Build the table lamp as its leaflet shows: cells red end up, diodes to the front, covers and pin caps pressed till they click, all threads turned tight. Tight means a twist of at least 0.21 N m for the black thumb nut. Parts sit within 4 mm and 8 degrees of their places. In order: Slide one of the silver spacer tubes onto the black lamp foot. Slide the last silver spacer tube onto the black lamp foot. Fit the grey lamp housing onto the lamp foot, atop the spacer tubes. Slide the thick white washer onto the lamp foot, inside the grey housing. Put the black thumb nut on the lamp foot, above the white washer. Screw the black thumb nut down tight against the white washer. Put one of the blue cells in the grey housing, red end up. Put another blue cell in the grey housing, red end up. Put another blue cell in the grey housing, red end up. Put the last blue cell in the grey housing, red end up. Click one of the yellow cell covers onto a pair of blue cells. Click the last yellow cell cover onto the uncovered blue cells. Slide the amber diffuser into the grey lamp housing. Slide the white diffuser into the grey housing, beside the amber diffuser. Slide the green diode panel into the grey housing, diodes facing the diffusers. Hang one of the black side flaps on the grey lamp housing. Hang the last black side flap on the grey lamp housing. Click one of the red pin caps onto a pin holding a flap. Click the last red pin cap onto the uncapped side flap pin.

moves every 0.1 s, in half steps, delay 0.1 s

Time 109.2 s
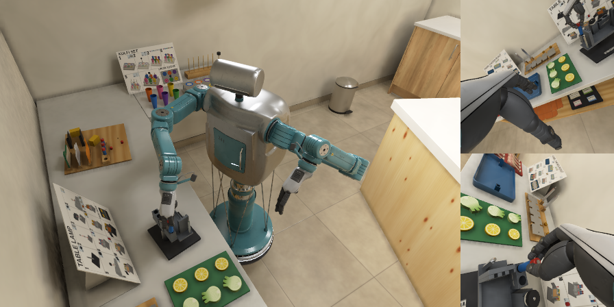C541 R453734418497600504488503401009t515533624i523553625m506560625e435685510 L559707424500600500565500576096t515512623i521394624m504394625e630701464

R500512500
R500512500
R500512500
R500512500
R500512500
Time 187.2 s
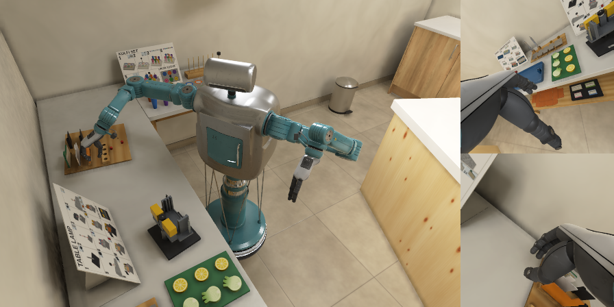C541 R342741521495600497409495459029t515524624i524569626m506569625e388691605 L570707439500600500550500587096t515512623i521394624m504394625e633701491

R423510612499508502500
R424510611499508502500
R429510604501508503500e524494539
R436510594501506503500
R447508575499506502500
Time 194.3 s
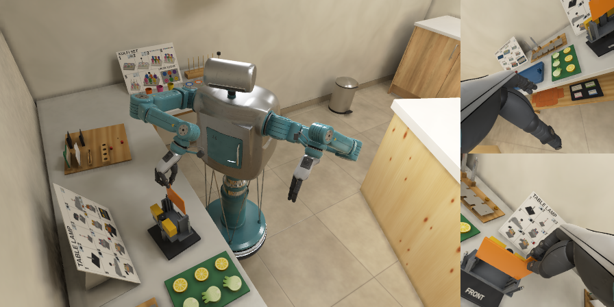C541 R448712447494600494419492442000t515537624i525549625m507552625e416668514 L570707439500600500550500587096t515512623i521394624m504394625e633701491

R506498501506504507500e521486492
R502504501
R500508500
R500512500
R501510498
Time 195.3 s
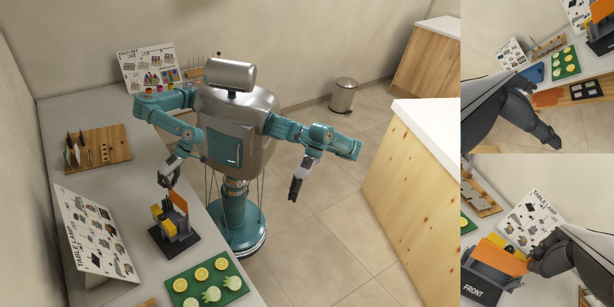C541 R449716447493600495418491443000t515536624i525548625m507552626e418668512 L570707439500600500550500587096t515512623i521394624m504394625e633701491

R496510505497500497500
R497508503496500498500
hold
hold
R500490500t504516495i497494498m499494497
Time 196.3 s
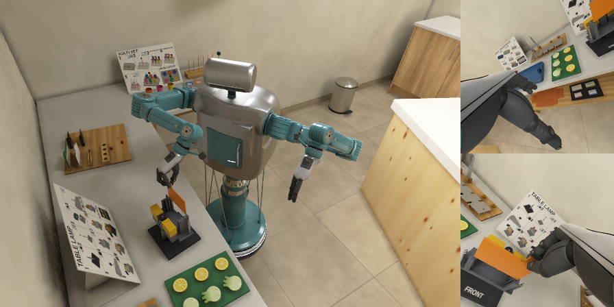C541 R449713448494600493418491443000t515537624i524550626m507552625e417667514 L570707439500600500550500587096t515512623i521394624m504394625e633701491

hold
R500500500502502501500
R503500497505506504500e517484497
R506498496508508506500
R503498497506506505500e525482494
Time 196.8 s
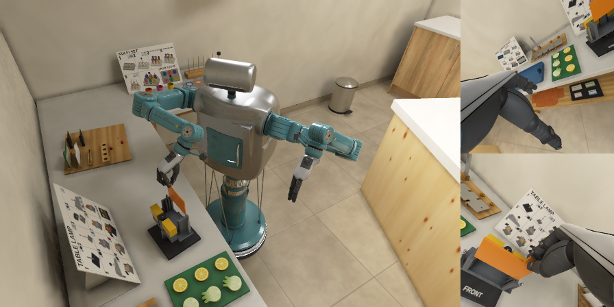C541 R449712448491600497416491446000t515537624i524550626m507552625e420665512 L570706439500600500550500587096t515512623i521394624m504394625e633701491

R501504498
R498508499
R500508500
R503508499
R503508499
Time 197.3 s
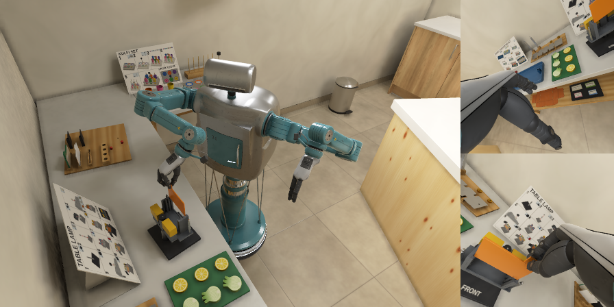C541 R449714447490600498416491447000t515537624i524550626m507552625e422664512 L570706439500600500550500587096t515512623i521394624m504394625e633701490

R501508498
R497508501498500499500
R497510503496500498500
R498510505495500496500
R498510505t504516494m499493496e491500505
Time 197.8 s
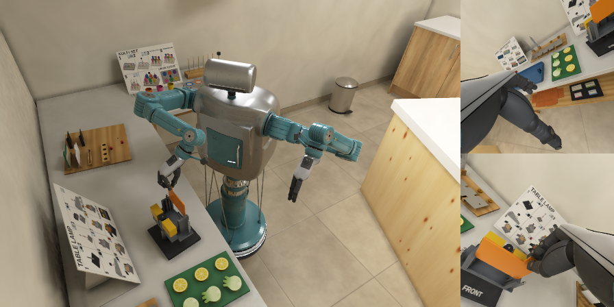C541 R449717448492600496416491447000t515537624i524550626m507552625e420666512 L570707439500600500550500587096t515512623i521394624m504394625e633701490

R498508504497500497500e494498504
hold
R500500500
hold
hold
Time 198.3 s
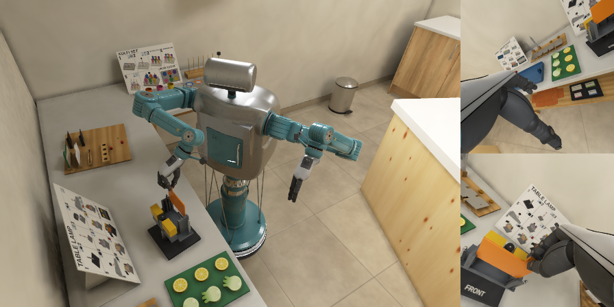C541 R449718448493600495416491447000t515537624i524550626m507552625e419666513 L570707439500600500550500587096t515512623i521394624m504394625e633701491

R500512500
R498528499
R498544499501500498500
R499550502
R499552502499500497500
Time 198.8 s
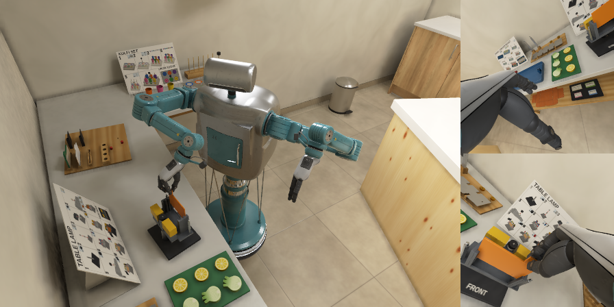C541 R449726448494600495416492447000t515537624i524550626m507552625e418670512 L570707439500600500550500587096t515512623i521394624m504394625e633701491

R499550502
R497540501499500497500
R499530502e496510500
R500514500
hold
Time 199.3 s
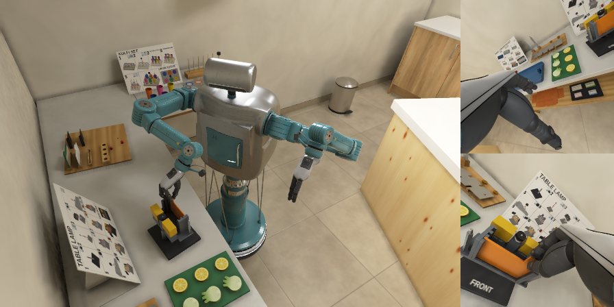C541 R448735448495600494416493447000t515537624i524550626m507552625e417674511 L570706439500600500550500587096t515512623i521394624m504394625e633701491

R500502500
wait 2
Rt502508498i499496499m499497499
R500500500t500499500i500501500m500499500
R500498500m500501500
R500496500t500499500i500503501m500502500
R500484500t500499499i500503500m500503499
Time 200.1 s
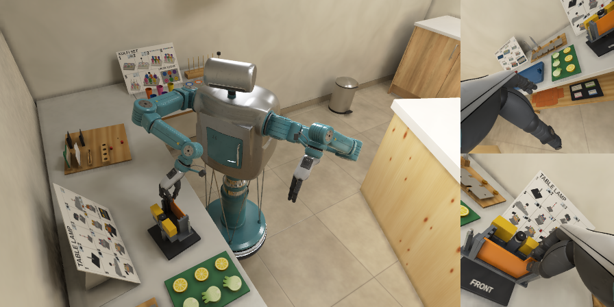C541 R448735448496600495416493447002t515535625i524551626m507554625e417674511 L570707439500600500550500587096t515512623i521394624m504394625e633701491

R499470502t500498500i501507502m500503500
R493458506t500492500i500512500m500509500
R482454512t500487500i500516499m500513500
R456466529500502500500t500491500i499510498
R431482546500504500500t500496500i500508499e441484553
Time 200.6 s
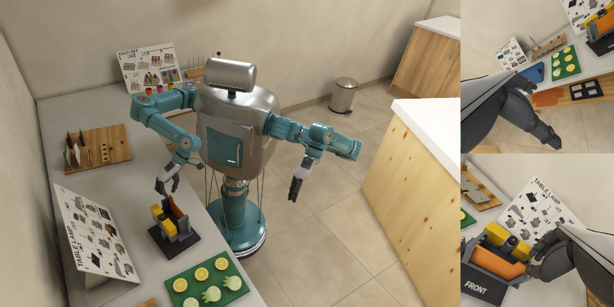C541 R444725451495600494415493447026t515525624i524566626m507566625e413670515 L571707439500600500550500587096t515512623i521394624m504394625e633701491

R410500563500504500500i500503500e424492571
R398510570502504501500m499501500e418502584
R392516574502506501500e421510594
R392516574502506501500e428512601
R392518574502506501500e437518606
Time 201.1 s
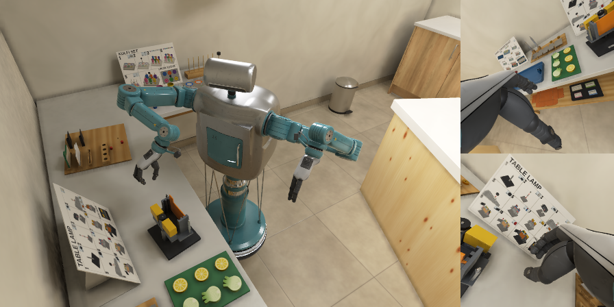C541 R418727470495600495413493451029t515524624i524569625m506569625e393670539 L570707439500600500550500587096t515512623i521394624m504394625e633701491

R390518573502506501500e444522615
R389518575500506500500
R391518576502506501500
R392518574502506501500
R392518574501506503500
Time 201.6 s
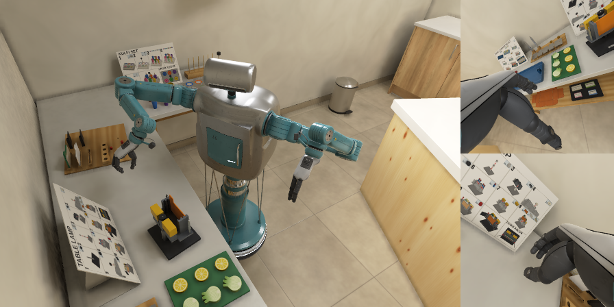C541 R386732492495600495411493456029t515524624i524569625m506569625e382679570 L570707439500600500550500587096t515512623i521394624m504394625e633701491

R391518576e498534611
R391516576500504500500e508530604
R392516574500506500500
R390518573501506503500
R390518573501506503500
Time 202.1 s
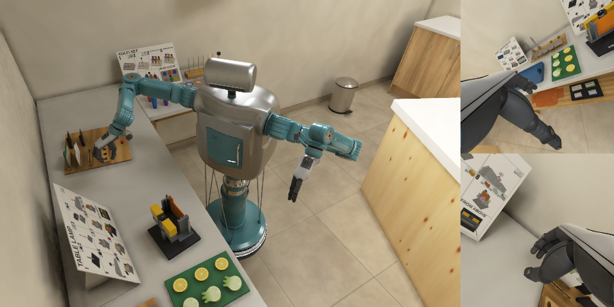C541 R360737510494600496409493459029t515524624i524569625m506569625e385688596 L570707439500600500550500587096t515512623i521394624m504394625e633701491

R391516576500506500500
R393516577500506500500
R392518574499506502500
R393518572501506503500
R398516570
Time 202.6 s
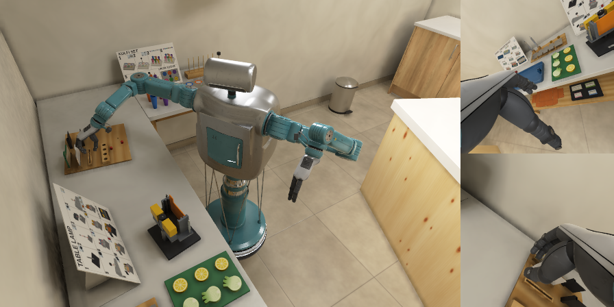C541 R331741531494600497407493464029t515524624i524569625m506569625e389692607 L570707439500600500550500587096t515512623i521394624m504394625e633701491

R408514564499504502500
R420512556499504502500
R436510544501504503500
R450508534
R456506529500504500500
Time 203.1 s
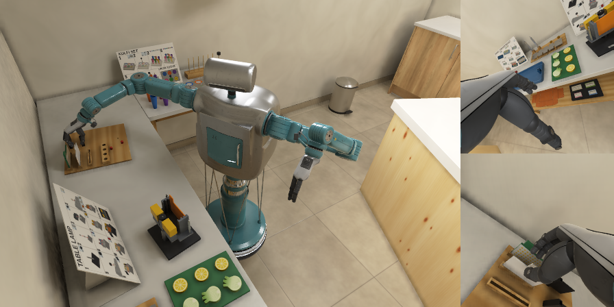C541 R312745545493600497406492467029t515524624i524569625m506569625e389692607 L570707439500600500550500587096t515512623i521394624m504394625e633701491

R460504526
R475502517
hold
R500500500
hold
hold
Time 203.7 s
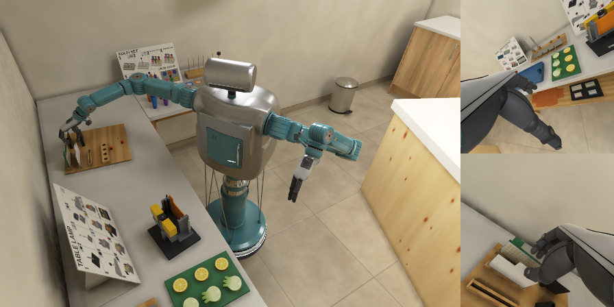C541 R306745549493600497406492468029t515524624i524569625m506569625e388692605 L570707439500600500550500587096t515512623i521394624m504394625e633701491

R500512500t500506500i500495500m500496500
R501524498
R499530497i500494500m500496500
R498530499502500501500t500505500i500494500m500496500
R500528500t500504500i500494500m500496500
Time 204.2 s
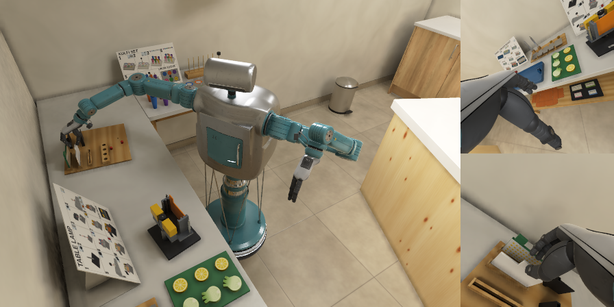C541 R306751548493600498406493468017t515531625i524562626m506564625e387692603 L570707439500600500550500587096t515512623i521394624m504394625e633701491

R500526500t500505500i500494500m500496500
R500520500t500505500i500494500m500496500
R500512500t500505500i500494500m500496501
Rt500505500i500494500m500496501
R500502500t500505500m500495500
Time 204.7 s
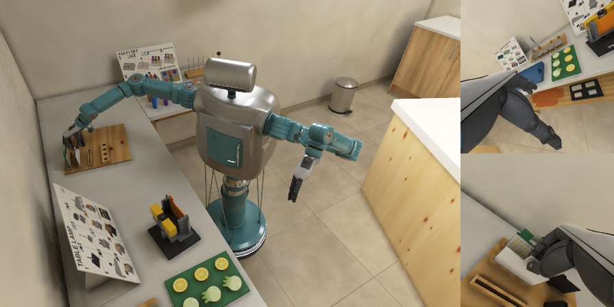C541 R306755548493600498406492468004t515537625i524554626m506558626e387693603 L570707439500600500550500587096t515512623i521394624m504394625e633701491

Rt500500499i500498499m500494499
Rt500500499m500494499
Rt500506498i499495498m500499499
Rt501513496i498493498m500499498
Rt502519494i498492497m500497497
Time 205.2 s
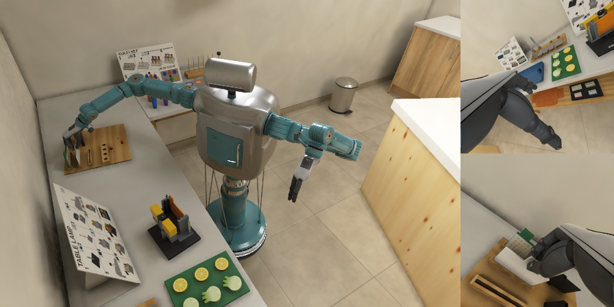C541 R306755548493600498406492468000t515538624i524552626m506554625e387693603 L570707439500600500550500587096t515512623i521394624m504394625e633701491

R500492500i497491497m500494497
R500480500498500499500
R503462497i497490497
R513448491500498500500m499494497
R533444475
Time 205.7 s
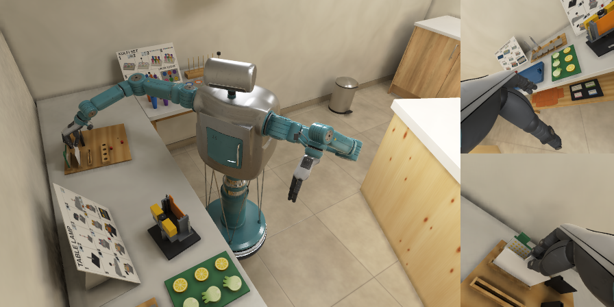C541 R308747547493600498406492467000t515539624i524552626m507555625e388692604 L570707439500600500550500587096t515512623i521394624m504394625e633701491

R559450456500496500500
R580456439500494500500
R596464429500494500500
R602468423500494500500
R602472423501494498500
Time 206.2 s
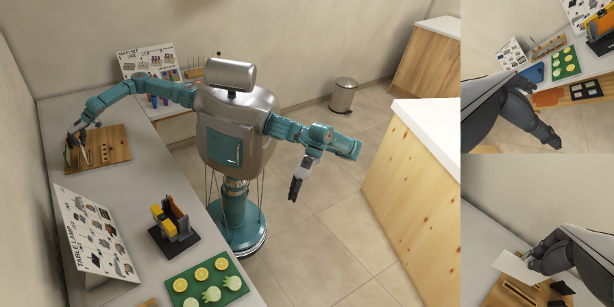C541 R328737531492600497407491463000t515539624i524552626m506555625e389692607 L570707439500600500550500587096t515512623i521394624m504394625e633701491

R603472421501494498500
R603472421501494498500
R603472421499492497500
R602470423499492497500e480478443
R602470423501494498500e480470432
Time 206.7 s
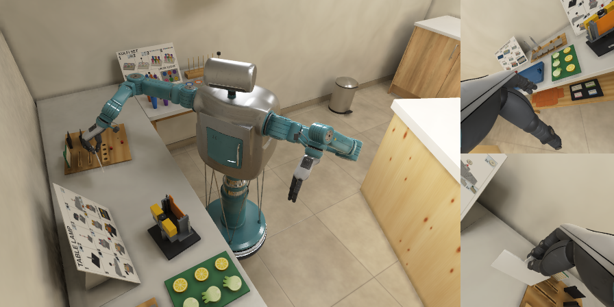C541 R358728508493600496410492457000t515539624i524552626m506555625e385688596 L570706439500600500550500587096t515512623i521394624m504394625e633700491

R603470421500494500500e482468422
R603472421500494500500e485468412
R602472423500494500500e492466405
R602470423501494498500e502464398
R603468421501492498500e509466392
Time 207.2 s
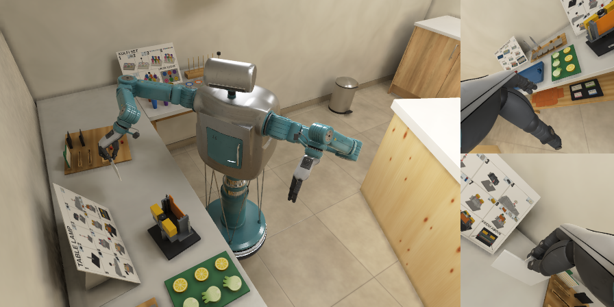C541 R385721488493600496412492453000t515539624i524552626m506555625e382679572 L570707439500600500550500587096t515512623i521394624m504394625e633701491

R602470423500492500500e520462393
R602472423500494500500
R602472423500494500500
R604472424501492498500
R602470423498492499500e558472401
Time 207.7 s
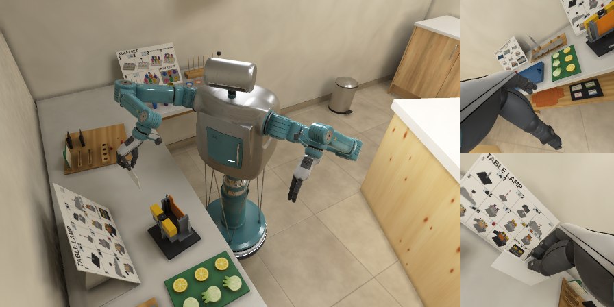C541 R410714469493600496415492448000t515539624i524552626m506555625e390671543 L570707439500600500550500587096t515512623i521394624m504394625e633701491

R602470423498494499500e569468404
R602470423500494500500e578470410
R601470427500494500500
R595476431498494499500
R589478433498494499500
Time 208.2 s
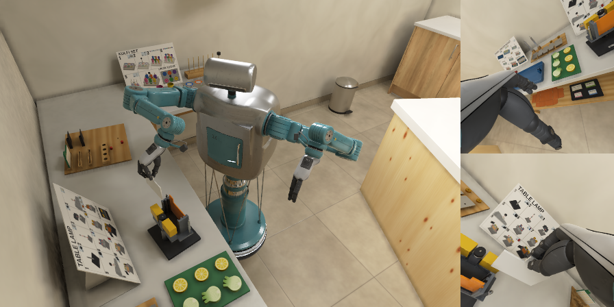C541 R436706449494600496418492443000t515539624i524552626m506555625e411664519 L570707439500600500550500587096t515512623i521394624m504394625e633701491

R579486441498494499500
R565498453
R543516467497496501500e545504472
R522534481t504516494
R507538494
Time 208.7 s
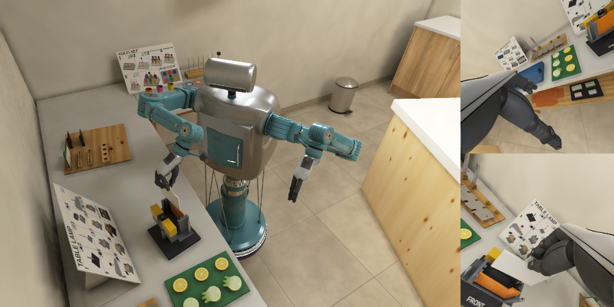C541 R451708437493600495420492440000t515539624i524552626m506555625e425666509 L571707439500600500550500587096t515512623i521394624m504394625e633701491

R502534501
R500522500
R500510500
hold
hold
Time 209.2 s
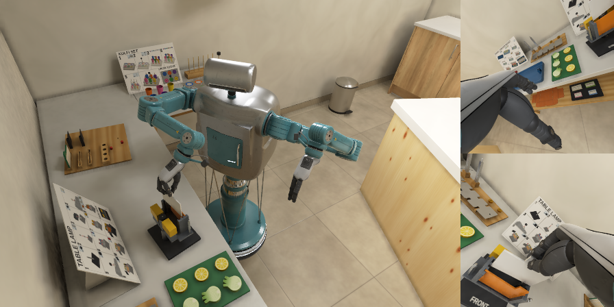C541 R451713437494600495420492440000t515539624i524552626m506555625e424668509 L570707439500600500550500587096t515512623i521394624m504394625e633701491

hold
R504500502501506503500
R509498504501512503500
R512498503498514504500
R510500502498512504500
R504504502
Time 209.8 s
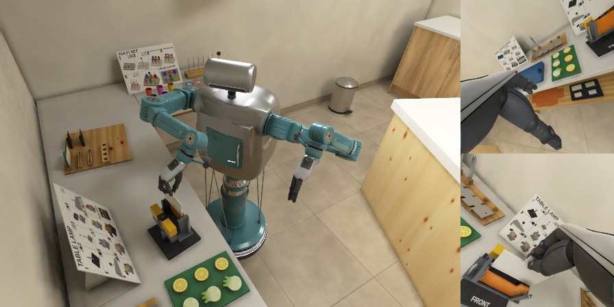C541 R453713438491599495415489448000t515539624i524552626m506555625e428668507 L570707439500600500550500587096t515512623i521394624m504394625e633701491

R500506500
R500510500
R503510499
R503508499
R501508498
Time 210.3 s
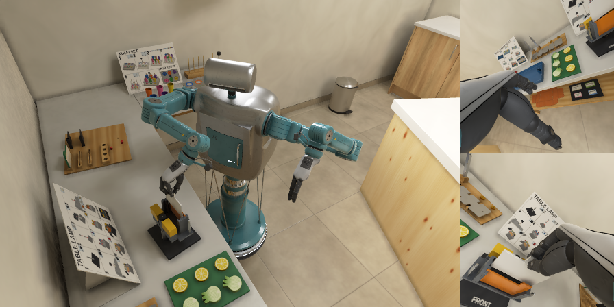C541 R453715438490599495415489448000t515539624i524552626m506555625e429669506 L570707439500600500550500587096t515512623i521394624m504394625e633701491

R500508500
R499508502499500497500
R496510505497500497500
R495512506495500496500
hold
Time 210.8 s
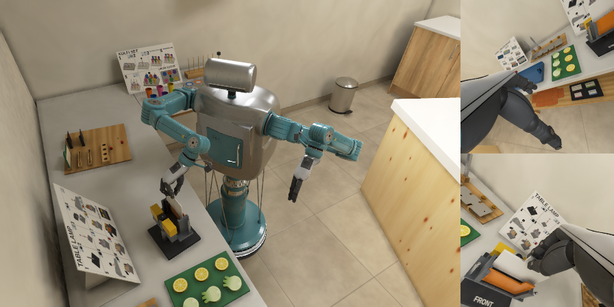C541 R453717438492599494415490448000t515539624i524552626m506555625e426671507 L570707439500600500550500587096t515512623i521394624m504394625e633701491

R499502502
R500500500
hold
hold
R500512500
R500528500
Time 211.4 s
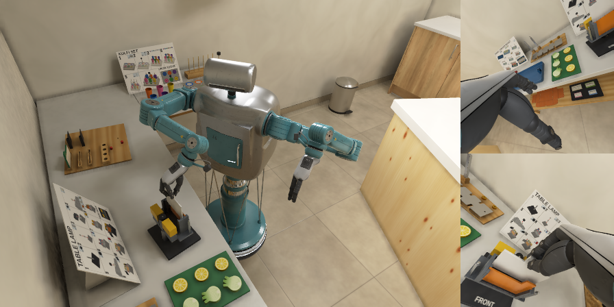C541 R453718439493599493415490448000t515539624i524552626m506555625e426671507 L570707439500600500550500587096t515512623i521394624m504394625e633701491

R498542499e496514498
R497550501499500497500
R499552502
R499550502
R500538500
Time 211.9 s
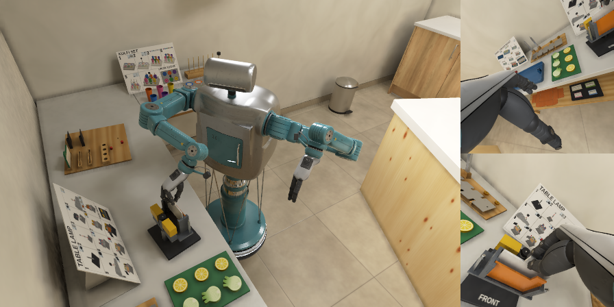C541 R453730439494600492415491448000t515539624i524552626m506555625e425677506 L570707439500600500550500587096t515512623i521394624m504394625e633701491

R502528501
R499514502
hold
hold
R500502500
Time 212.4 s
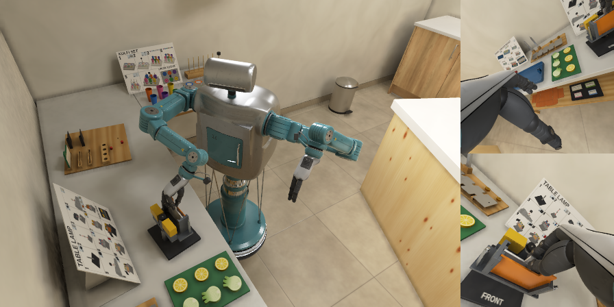C541 R453735439494600492415491448000t515539624i524552626m506555625e424679506 L570707439500600500550500587096t515512623i521394624m504394625e633701491

hold
Rt502508498i499496499m500497499
R500500500t501500500i500501500m500499500
R500498500t500499500m500501500
R500498500t500499500i500502501m500502500
R500490500t500499500i501506502m500503500
R500478500t500498499i501507501m500503500
